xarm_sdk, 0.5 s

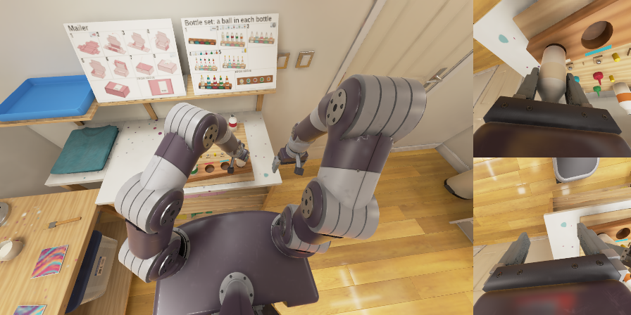R 319 -264 202, 0 0 -100, 0 100 0, 94. L 452 -89 127, 35 -24 -91, 58 82 0, 52. Base. Camera 11 -10 805, 54 -7 -84, -13 -99 0
right.set_servo_cartesian([319.5, -264.0, 202.3, 179.9, -0.1, 180.0])
right.set_gripper_position(850)
left.set_servo_cartesian([452.3, -89.5, 127.2, 180.0, 25.1, 144.6])
left.set_gripper_position(468)
base.move(0.0, 0.0, 0.0)

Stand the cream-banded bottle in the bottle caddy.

right.set_servo_cartesian([319.4, -263.9, 202.4, 179.9, -0.1, 180.0])
left.set_servo_cartesian([452.5, -88.8, 88.3, 179.9, 25.2, 144.7])
left.set_gripper_position(361)
base.move(-0.1, -0.1, 0.0)
